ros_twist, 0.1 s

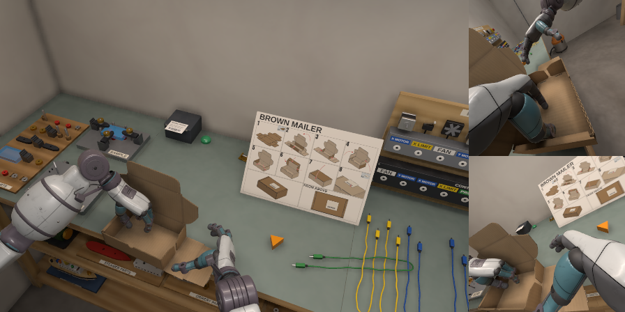R 724 -139 94, 9 87 -48, 98 -17 -12, 119, tips 21 -27 144, 30 143 145, 5 144 146. L 759 86 28, -2 1 -100, -18 98 1, 24, tips 21 -27 153, 22 -88 155, 8 -54 93. Base. Camera 195 -451 1009, 69 26 -68, 38 -92 3

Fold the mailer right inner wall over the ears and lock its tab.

right_twist: {linear: {x: 0.000, y: 0.000, z: 0.000}, angular: {x: 0.00, y: 0.00, z: 0.00}}
right_gripper: {position: 0.119}
right_thumb: {thumb_x: 0.000, thumb_y: 0.000, thumb_z: 0.000}
right_index: {index_x: 0.000, index_y: 0.000, index_z: 0.000}
right_middle: {middle_x: 0.000, middle_y: 0.000, middle_z: 0.000}
left_twist: {linear: {x: 0.005, y: 0.000, z: -0.014}, angular: {x: 0.00, y: 0.00, z: 0.00}}
left_gripper: {position: 0.024}
left_thumb: {thumb_x: 0.000, thumb_y: 0.000, thumb_z: 0.000}
left_index: {index_x: 0.000, index_y: 0.000, index_z: 0.000}
left_middle: {middle_x: 0.000, middle_y: 0.000, middle_z: 0.000}
cmd_vel: {linear: {x: 0.000, y: 0.000}, angular: {z: 0.00}}
